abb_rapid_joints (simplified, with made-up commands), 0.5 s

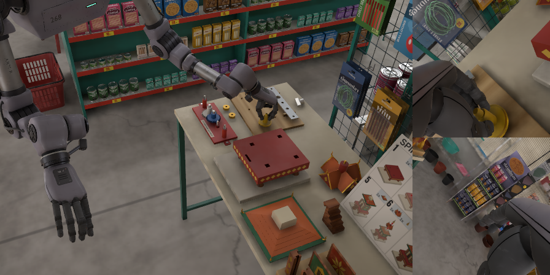R joints 6 6 115 -15 -72 6, 516 -362 267, 18 -28 -94, 96 -16 23, 96, tips 15 -12 123, 26 105 124, 5 106 125, -16 106 122, -40 102 103. L joints 6 18 72 -13 -55 57, 483 494 51, 0 0 -100, -65 -76 0, 11, tips 15 -34 124, 22 -61 125, 5 -59 125, -11 -40 64, -27 -37 57. Torso joints 537. Base. Camera 1129 -597 1065, -49 56 -67, 75 67 1
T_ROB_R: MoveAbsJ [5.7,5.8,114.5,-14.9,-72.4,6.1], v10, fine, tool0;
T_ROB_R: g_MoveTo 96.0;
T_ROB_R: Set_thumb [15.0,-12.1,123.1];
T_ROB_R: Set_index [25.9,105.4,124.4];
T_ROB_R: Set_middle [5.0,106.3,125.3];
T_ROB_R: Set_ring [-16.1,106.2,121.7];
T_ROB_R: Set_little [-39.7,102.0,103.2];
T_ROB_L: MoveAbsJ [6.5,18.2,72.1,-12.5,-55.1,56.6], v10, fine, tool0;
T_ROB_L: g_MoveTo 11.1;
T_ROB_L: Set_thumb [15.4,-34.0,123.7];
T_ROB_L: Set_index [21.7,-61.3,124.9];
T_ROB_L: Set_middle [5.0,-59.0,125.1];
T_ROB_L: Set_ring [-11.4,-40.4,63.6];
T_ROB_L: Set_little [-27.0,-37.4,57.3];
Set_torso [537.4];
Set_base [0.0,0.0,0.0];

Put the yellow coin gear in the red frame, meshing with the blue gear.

T_ROB_R: MoveAbsJ [5.7,5.8,114.6,-14.9,-72.4,6.1], v10, fine, tool0;
T_ROB_L: MoveAbsJ [4.0,19.3,81.2,-10.8,-61.8,55.7], v80, fine, tool0;
T_ROB_L: g_MoveTo 0.0;
T_ROB_L: Set_thumb [17.9,-53.6,116.5];
T_ROB_L: Set_index [20.7,-51.3,122.4];
T_ROB_L: Set_middle [5.0,-49.4,120.7];
T_ROB_L: Set_ring [-11.4,-40.4,58.9];
T_ROB_L: Set_little [-27.1,-37.4,54.5];
Set_base [0.1,0.0,0.0];
